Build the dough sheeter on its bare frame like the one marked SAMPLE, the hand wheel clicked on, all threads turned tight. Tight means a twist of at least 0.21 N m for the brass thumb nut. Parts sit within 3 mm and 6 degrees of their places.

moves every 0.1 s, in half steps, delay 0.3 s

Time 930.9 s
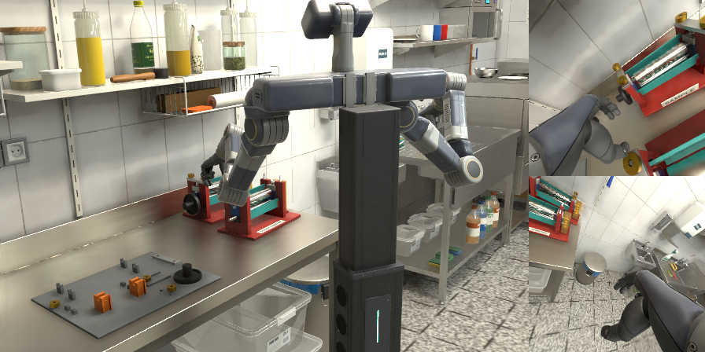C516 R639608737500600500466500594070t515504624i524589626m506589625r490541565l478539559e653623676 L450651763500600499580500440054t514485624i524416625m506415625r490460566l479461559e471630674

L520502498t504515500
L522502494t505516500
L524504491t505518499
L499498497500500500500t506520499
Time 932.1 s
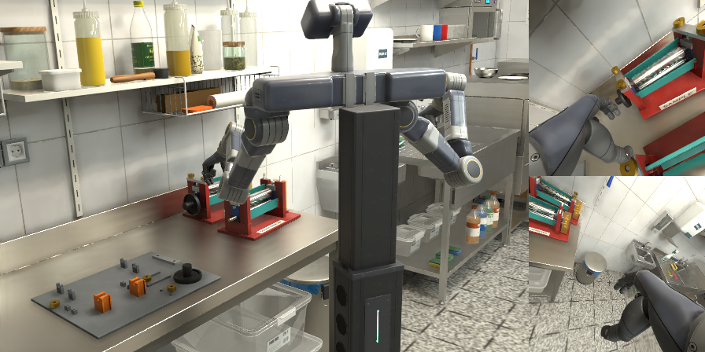C516 R639608737500600500466500594070t515504624i524589626m506589625r490541565l478539559e653623676 L451650765500600500580500440061t518491625i524416625m506415625r490460566l479461559e472629676

L504480500498500499500t499498500i500504500m500504500
L520476477t500497500
L554486434t500497500m500502500
L562496425t501486498i499507499m500506499r500500498l500500498
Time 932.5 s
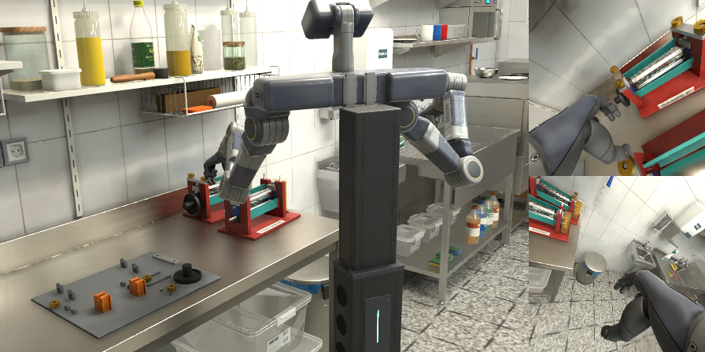C516 R640608737500600500466500594070t515504624i524589626m506589625r490541565l478539559e653623676 L453649765500600499580500440051t515487624i524420625m506420625r490460566l479461559e472629676

L533498455t500497500i500502500m500501500r500501500l501500500
L508498486t500489499i500505500m500506499r500500498l500500499
Lt499506501i501496501m500497501r500500501l500500501
Ll500500501
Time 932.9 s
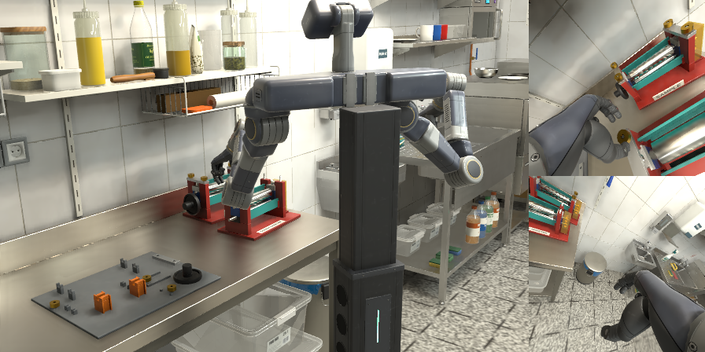C516 R640608737500600500466500594070t515504624i524589626m506589625r490541565l478539559e653623676 L462646755500600499580499440043t515482624i523424625m506424625r490460566l479461559e475634671

hold
Li500499500
L497498494
hold
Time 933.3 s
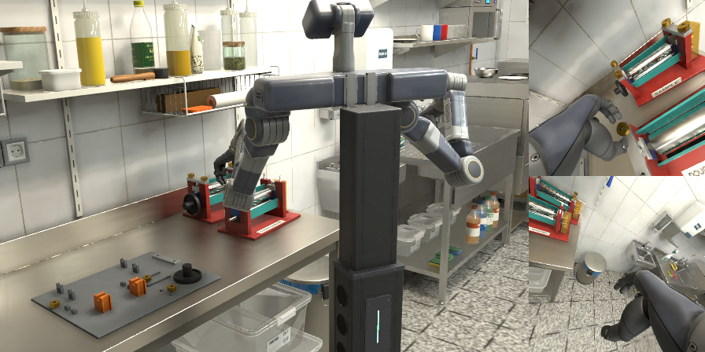C516 R640608737500600500466500594070t515504624i524589626m506589625r490541565l478539559e653623676 L463646754500600499580499440040t515480624i524424626m506424625r490460565l478461559e475634671

L496500495
hold
hold
L497506501502500501500t500498500i500502500m500503500
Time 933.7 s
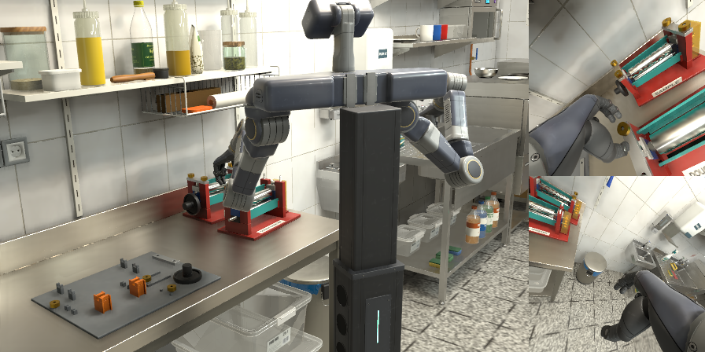C516 R640608737500600500466500594070t515504624i524589626m506589625r490541565l478539559e653623676 L462646754500600499580499440045t515483624i524423626m506423625r490460566l479461560e475634671

L495512504t501494499i500503499m500503499
L496518502503500499500t500498500i500502500m500502500
L498520499t500493499i499503499m500503499l500500499
L499514497t500501500i500500501m500500501l501500500
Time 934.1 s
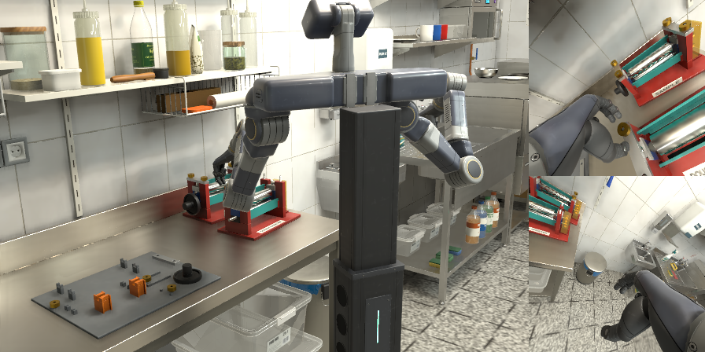C516 R640608737500600500466500594070t515504624i524589626m506589625r490541565l478539559e653623676 L462647754500600499580499440044t515483624i524424626m506423625r490460566l479461560e475635670

hold
hold
hold
Lt500496501i500507500m500506500
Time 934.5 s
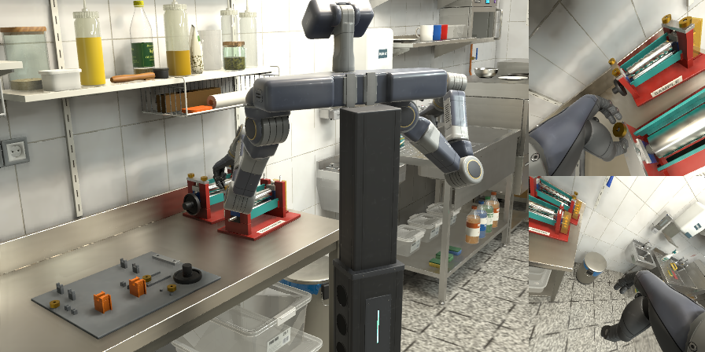C516 R640608737500600500466500594070t515504624i524589626m506589625r490541565l478539559e653623676 L462651755500600500580500440035t515477624i523427625m506427625r490460566l479461559e476636669

hold
Li500507499m500506499
Lt500495500i500507500m500506500
Lt500495500i500507500m500506500
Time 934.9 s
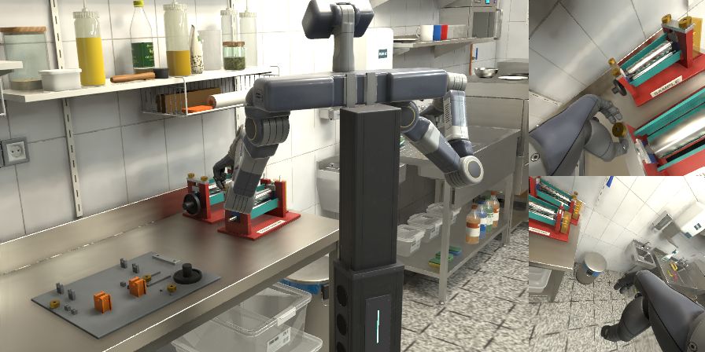C516 R640608737500600500466500594070t515504624i524589626m506589625r490541565l478539559e653623676 L462651755500600500580500440034t515478624i524429626m506428626r490460566l479461559e476636669

Lt500494500
Lt500497499i500502499
Lt501485496i498509497m500507497r500500499l500500499
Lt502471489i497516494m500514493r500500497l500500497
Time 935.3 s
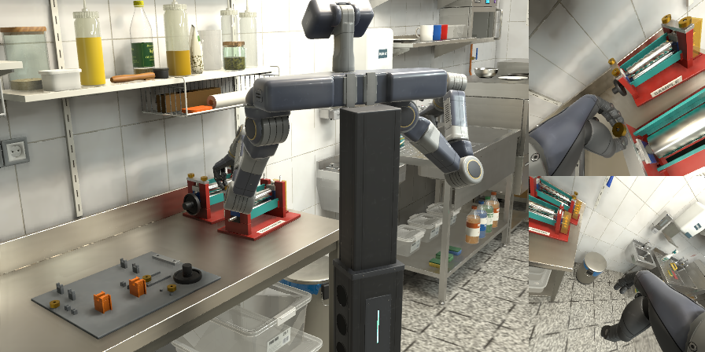C516 R640608737500600500466500594070t515504624i524589626m506589625r490541565l478539559e653623676 L462650755500600500580500440022t515473625i524436626m506435626r490460566l479461559e476636669

Lt504462482i496521491m499519490
Lm499518491r500500497
L499498495499502502500t503463483i497521492m499519491r500500497l501500498
Ll501500498
L498498496498502499500t503464483r500500497l500500498
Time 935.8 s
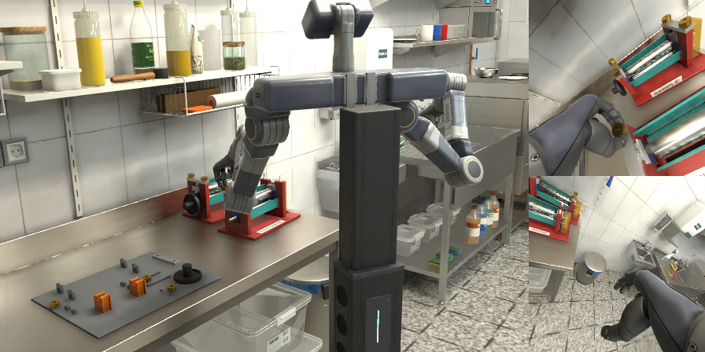C516 R640608737500600500466500594070t515504624i524589626m506589625r490541565l478539559e653623676 L462651755500600500580500440017t516470624i523438625m505437625r490460563l479461557e476636669

L498498496498504499500i497522491r500500497l500500498
L499498495500504500500
L499498495500506500500t502464483r500499498l500499498
L498498496500510500500
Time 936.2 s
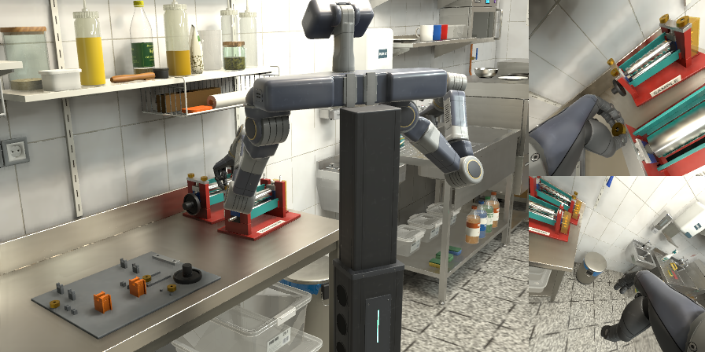C516 R640608737500600500466500594070t515504624i524589626m506589625r490541565l478539559e653623676 L462651755500600499579499438017t516470624i524438626m504437625r490460560l479461555e476636669

L498498496500514500500
L499498495500520500500i495520492r499499499l500499499
L496498495501524498500
L496498495501530498500
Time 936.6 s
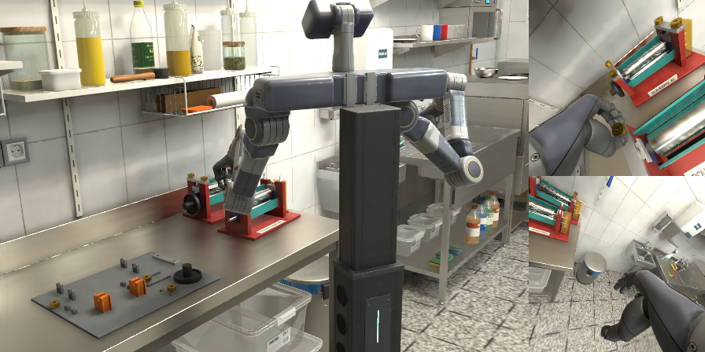C516 R640608737500600500466500594070t515504624i524589626m506589625r490541565l478539559e653623676 L462651755500600499575500434016t517470624i526439625m504437625r491459558l479460552e475636668

L496498495500534500500t500465483r500499499l500499499
L498498496500536500500
L498498496500538500500e483500485
L497498498500540500500
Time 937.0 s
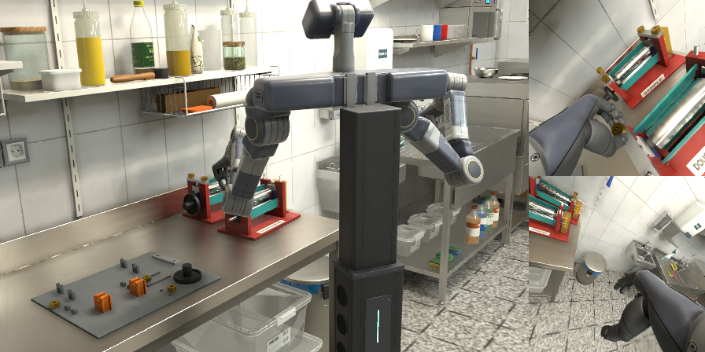C516 R640608737500600500466500594070t515504624i524589626m506589625r490541565l478539559e653623676 L462651755500600499561499420015t518469624i527441625m504437625r490459557l478459552e474637665

L497498498501542498500
L497496498503540499500t497466484r500499499
L497496498502538501500
L498498499500538500500t494465484i494519492
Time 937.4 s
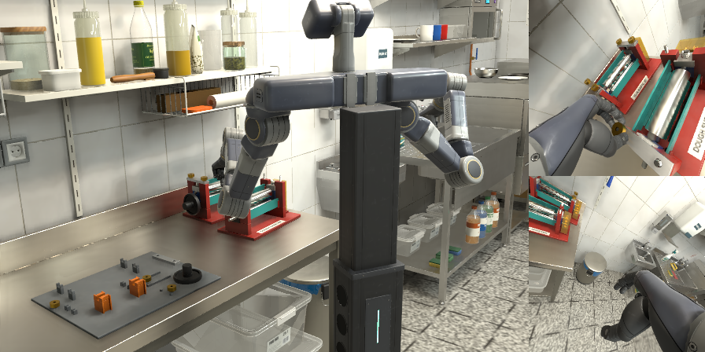C516 R640608737500600500466500594070t515504624i524589626m506589625r490541565l478539559e653623676 L462651755500600499536499407014t520469624i526441625m504438625r490458556l478458551e472637663

L498496499501530498500
L499496497501516498500
Lt493464483i494520491
hold
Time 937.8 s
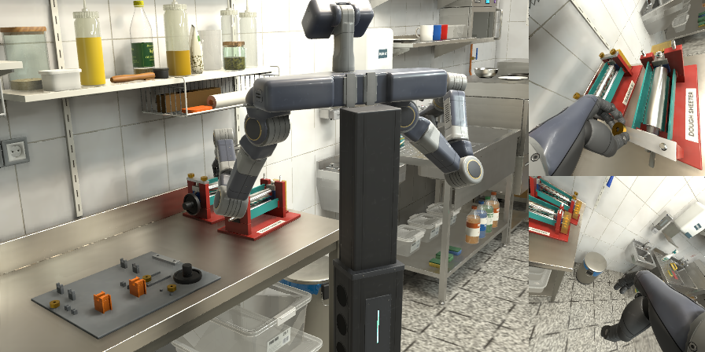C516 R640608737500600500466500594070t515504624i524589626m506589625r490541565l478539559e653623676 L462651755500600499509499400014t521469624i526440625m503439625r490457556l478458551e469637661

Lt493465483i495522491
L498498499500510500500
L498498499500526500500
L498498499500530500500t493465483
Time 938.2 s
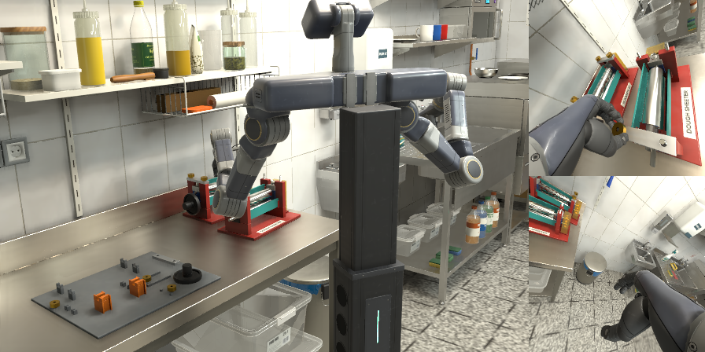C516 R640608737500600500466500594070t515504624i524589626m506589625r490541565l478539559e653623676 L462651755500600500505500400015t519469624i523438626m503439625r490457556l478458551e468636661

hold
L501498498
Lt491465483i496523490
hold
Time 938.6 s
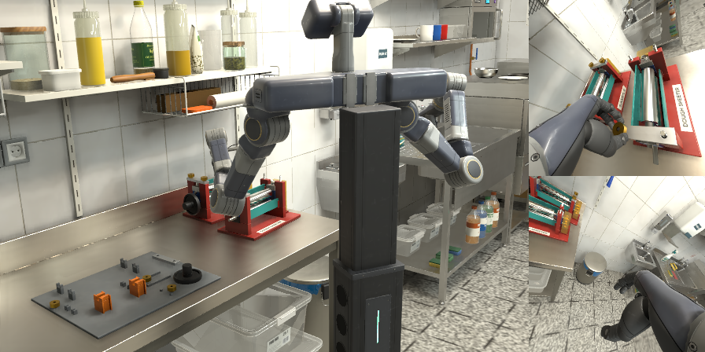C516 R640608737500600500466500594070t515504624i524589626m506589625r490541565l478539559e653623676 L461651755500600500491500400015t519469624i524438626m503440624r490457556l478458551e467635662

Lt495482494i498512496m502508496
Lt501500500i499500500m500501500
Lt501501500i499498500m500499500
Lt500502500i499497500m499497500
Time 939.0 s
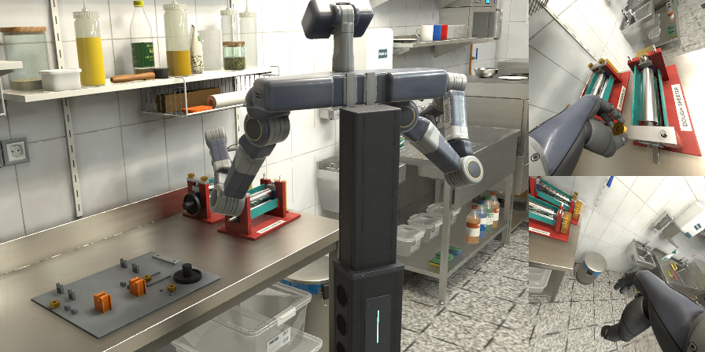C516 R640608737500600500466500594070t515504624i524589626m506589625r490541565l478539559e653623676 L461651755500600500491500400015t518469624i525438626m503440625r490457556l478458551e466635662

Lt499502500i499496500m500496500
Lt498506500i500491500m500491500r500501502l500501501
Lt496510499i500491499m501487500r500502506l501503503
Lt497507500i500494499m503490500r500501504l500501504
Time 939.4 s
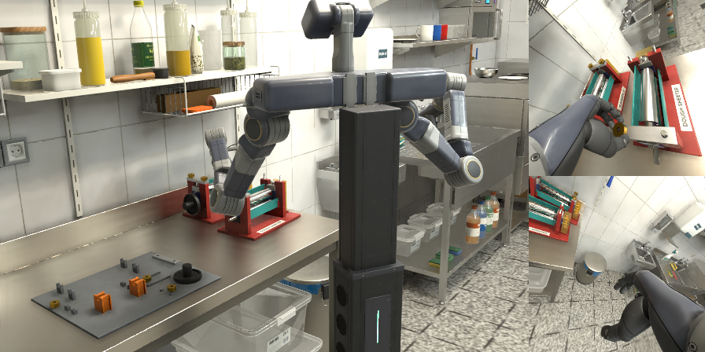C516 R640608737500600500466500594070t515504624i524589626m506589625r490541565l478539559e653623676 L462650755500600500490500400021t520473624i524435626m503438625r490457556l478458551e466635662

Lt497503500m503496500r500503504l500501503
Lr500501505l500499504
L498484496t499499500l501501505
L499456497
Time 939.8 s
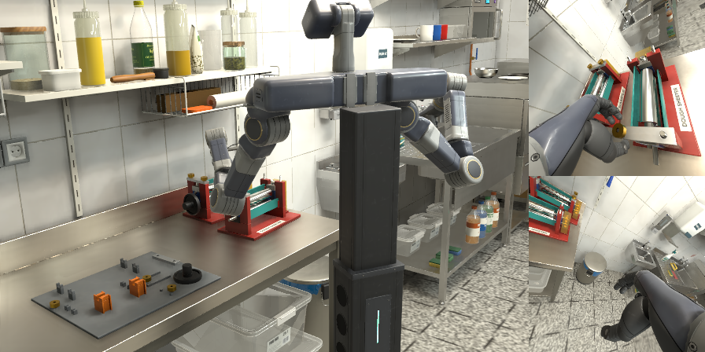C516 R640608737500600500466500594070t515504624i524589626m506589625r490541565l478539559e653623676 L462650755500600499490499401040t516481624i524427625m504426625r490459560l478460554e466635662

L488444481500502500500r500500502
L464454451500506500500r500500501
L443476427500512500500
L434498415500516500500
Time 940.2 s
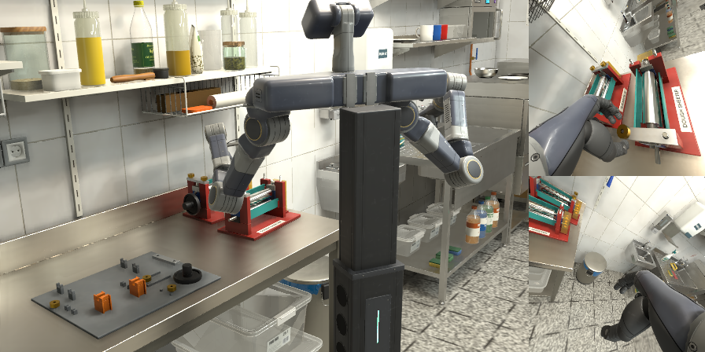C516 R640608737500600500466500594070t515504624i524589626m506589625r490541565l478539559e653623676 L462645755500600500489500401039t515480624i524426625m506426625r490460565l479461559e465634663

L431516411500518500500
L431526411500520500500
L434530415500522500500e490508453
L434534418498524499500
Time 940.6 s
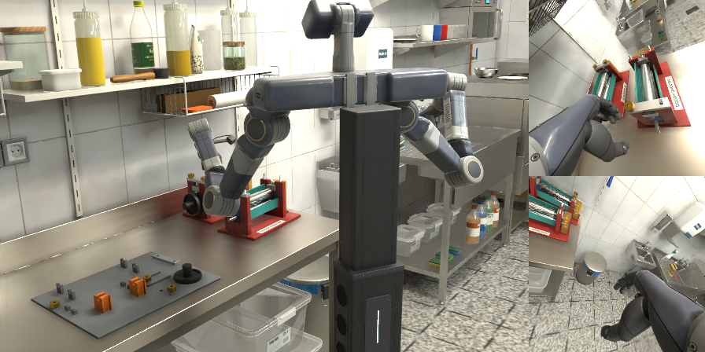C516 R640608737500600500466500594070t515504624i524589626m506589625r490541565l478539559e653623676 L449641739500600500480500402039t515480624i524426625m506426625r490460566l479461559e462635658

L435538416498524499500
L437542417500524500500
L438546420500522500500
L439550423500522500500
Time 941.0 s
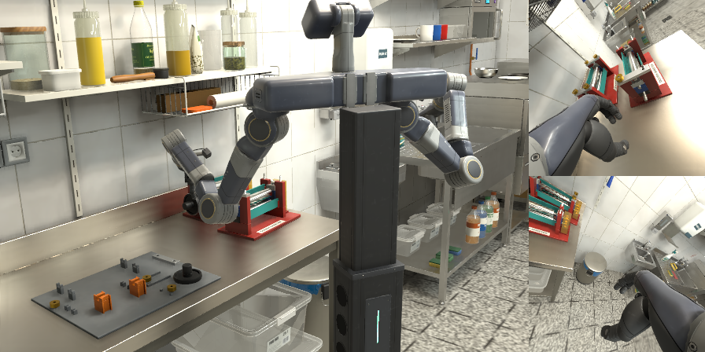C516 R640608737500600500466500594070t515504624i524589626m506589625r490541565l478539559e653623676 L435648721500600500464500407039t515480624i524426625m506426625r490460566l479461559e461637647

L442556425500522500500
L445562427499520502500
L451570437499516502500
L458576448500514500500
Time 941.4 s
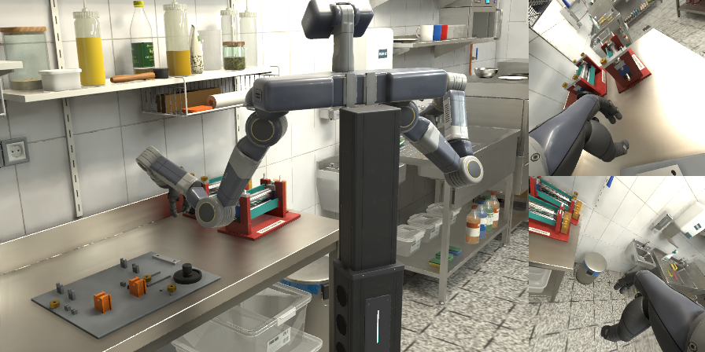C516 R640608737500600500466500594070t515504624i524589626m506589625r490541565l478539559e653623676 L421659704500600500449500414039t515480624i524426625m506426625r490460566l479461559e459637640

L473572463500510500500
L488560481
L497540494
L502516497
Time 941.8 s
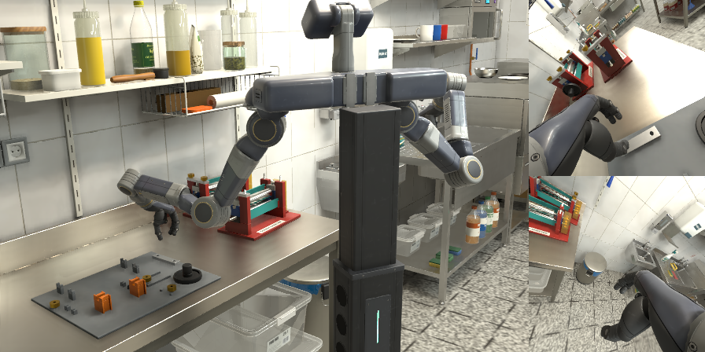C516 R640608737500600500466500594070t515504624i524589626m506589625r490541565l478539559e653623676 L411675692501600500439501421039t515480624i524426625m506426625r490460566l479461559e456636637

hold
L501498498
hold
Lt500497500i500501500m500501500
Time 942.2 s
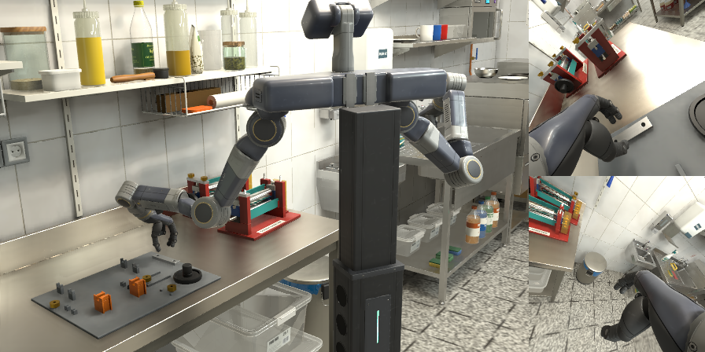C516 R639608737500600500466500594070t515504624i524589626m506589625r490541565l478539559e653623676 L410682690501600500438500421039t515480624i524426625m506426625r490460566l479461559e456636636

Lt501484497i499507499m500507498r500499498l500500499
Lt500496500i500502500m500501500r500499500l501500500
Lt501484496i499509498m500508498r500500499l500500498
Lt499506501i500499500m501499501r500500501l500500501
Li500499501
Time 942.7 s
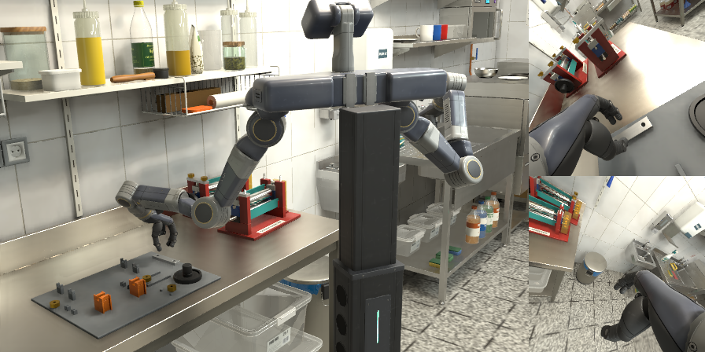C516 R639608737500600500466500594070t515504624i524589626m506589625r490541565l478539559e653623676 L410682690500600500438500421027t516472623i523430625m506430624r490460565l479461559e456636636

L501508498
L500524500499500502500t500504501m500499501
L500538500
L501540498
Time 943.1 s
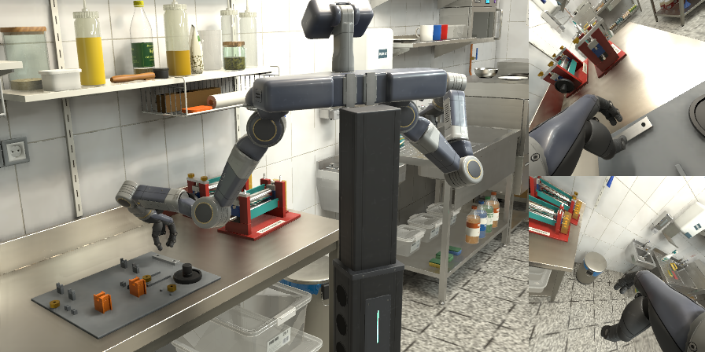C516 R640608737500600500466500594070t515504624i524589626m506589625r490541565l478539559e653623676 L410682690500600500438500421029t515474624i523430625m507430625r490460565l479461560e456636636

L499536497502500501500
L499528497
L501516498
L501506498
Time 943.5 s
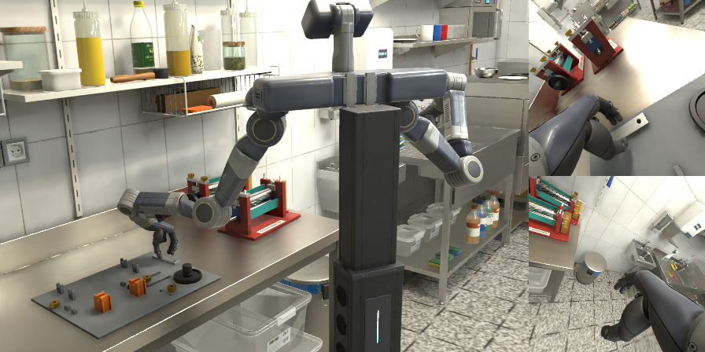C516 R640608737500600500466500594070t515504624i524589626m506589625r490541565l478539559e653623676 L410690691500600499438499421031t515476624i523430626m506430625r490460566l479461560e457636637

hold
hold
hold
Lt500495500i500505500m500505500
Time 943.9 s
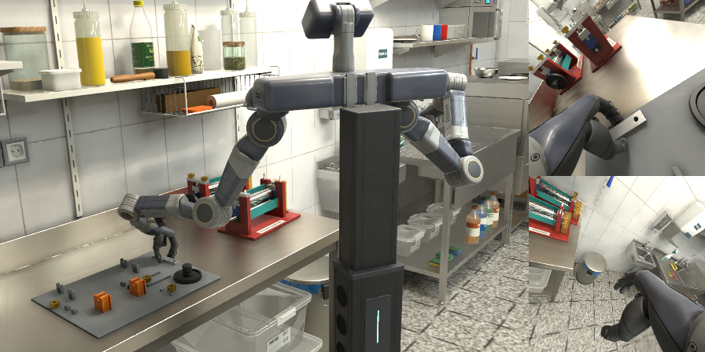C516 R640608737500600500466500594070t515504624i524589626m506589625r490541565l478539559e653623676 L410693691500600500438500421031t515476624i523430625m506430625r490460566l479461560e457636637

hold
Lt500495500i500506500m500505500
Lt500496500i500507500m500505500
Lt500501500i500507500m500505500
Lt500501500i500507500m500500499
Lt500495499i500504499m500502499
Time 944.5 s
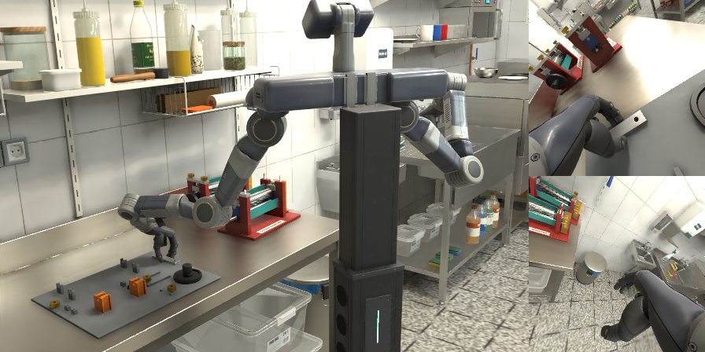C516 R640608737500600500466500594070t515504624i524589626m506589625r490541565l478539559e653623676 L410693691500600500438500421023t515473624i524433626m506434625r490460566l479461560e457636637

Lt501486497i499505498m500505498r500500498l500500498
Lt502478494i498508497m499509497r500500497l501500497
Lt502478493i498510496m499510496
L499490495i498512496m499511496r500500497l501499497
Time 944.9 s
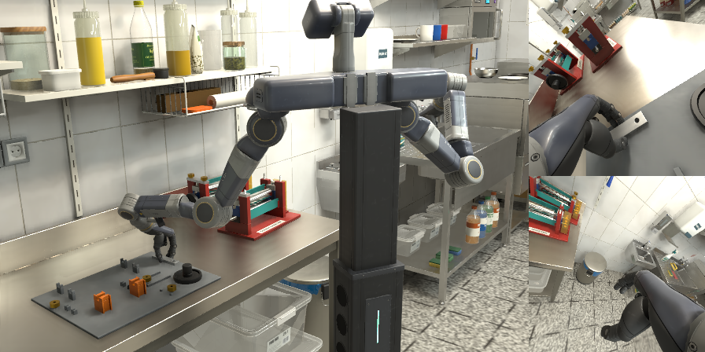C516 R640608737500600500466500594070t515504624i524589626m506589625r490541565l478539559e653623676 L410692691500600501438500421022t515474625i524438627m507436625r490460566l479461560e457636637

L498464496r500500497
L500430500l500500498e494496490
L503406499r500500497l500500498
L511398509
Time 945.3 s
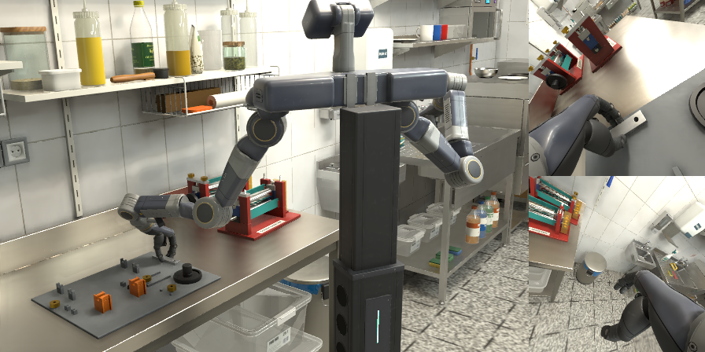C516 R640608737500600500466500594070t515504624i524589626m506589625r490541565l478539559e653623676 L410692691500600500438500421018t515471624i523437626m506437625r490460562l479461557e457636637

L524400523r500499497l500499498
L537410540
L548422553
L555434560r499499499l500499498
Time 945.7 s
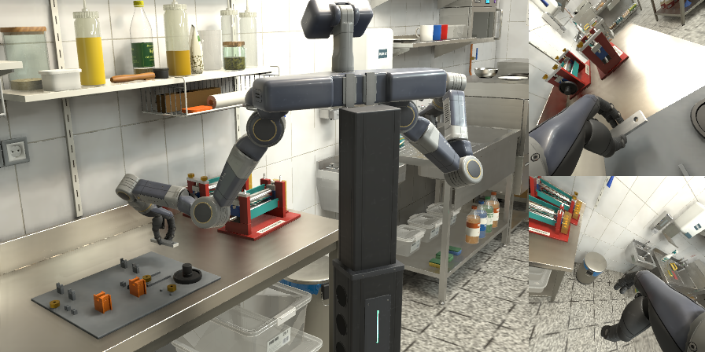C516 R639608737500600500466500594070t515504624i524589626m506589625r490541565l478539559e653623676 L410674692499600500439500421018t515471624i523437626m506437625r491460559l479460554e456635636

L561444566
L564452569501500498500
L567458571m500511495r500499499
L567464571
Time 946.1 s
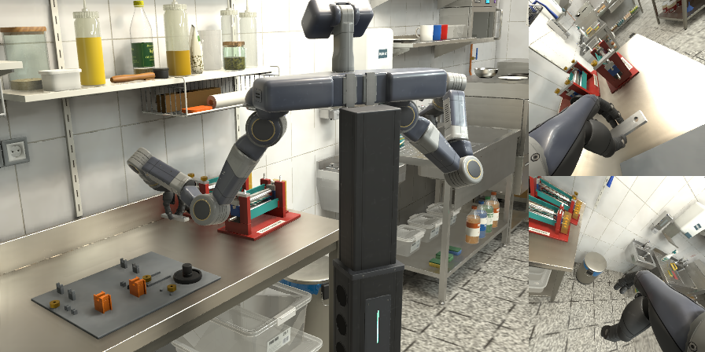C516 R639608737500600500466500594070t515504624i524589626m506589625r490541565l478539559e653623676 L420657702499600500438499421018t515471624i523437626m506437625r490459557l479459552e455635640

L568468574
L570472575501498498500e499490537
L570476575
L570478575
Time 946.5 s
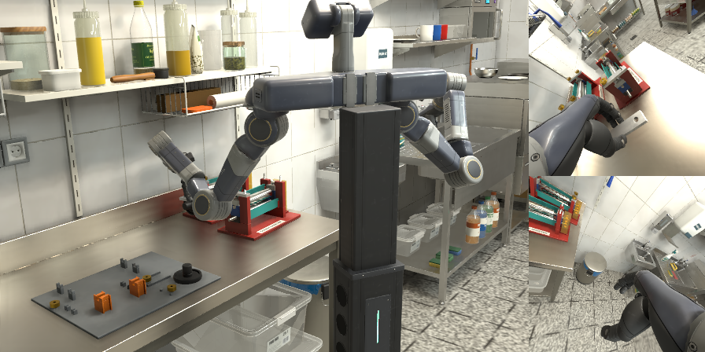C516 R640608737500600500466500594070t515504624i524589626m506589625r490541565l478539559e653623676 L435647718500600500438500421018t515471624i523437626m507437625r490458556l478458551e456634648

L570480575
L570484575
L569486577
L569488577
